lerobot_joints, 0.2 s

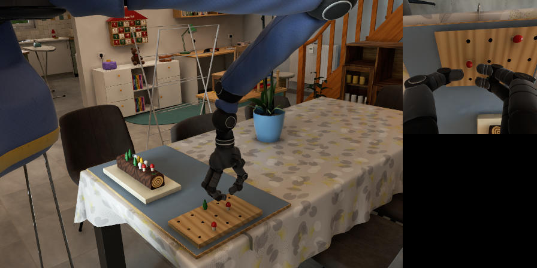R joints 88 56 -128 110 -53 -14 -5, 593 -405 80, 0 0 -100, -81 59 0, 23, tips 0 -24 159, 15 22 160, -15 22 160. Torso joints 894. Camera -398 -737 670, 87 36 -34, 37 -93 -4
{"j1.pos": 88.2, "j2.pos": 56.5, "j3.pos": -128.0, "j4.pos": 110.3, "j5.pos": -52.7, "j6.pos": -14.2, "j7.pos": -4.5, "grip.pos": 15, "thumb_x.pos": 0.0, "thumb_y.pos": -23.7, "thumb_z.pos": 158.6, "index_x.pos": 15.2, "index_y.pos": 21.9, "index_z.pos": 160.1, "middle_x.pos": -15.2, "middle_y.pos": 21.8, "middle_z.pos": 160.0, "t1.pos": 894.3}

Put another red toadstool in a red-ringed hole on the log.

{"j1.pos": 86.7, "j2.pos": 56.5, "j3.pos": -126.7, "j4.pos": 109.5, "j5.pos": -52.8, "j6.pos": -14.6, "j7.pos": -5.1, "grip.pos": 15, "thumb_x.pos": 0.0, "thumb_y.pos": -23.6, "thumb_z.pos": 158.6, "index_x.pos": 15.2, "index_y.pos": 22.0, "index_z.pos": 160.1, "middle_x.pos": -15.2, "middle_y.pos": 21.4, "middle_z.pos": 159.6, "t1.pos": 891.9}
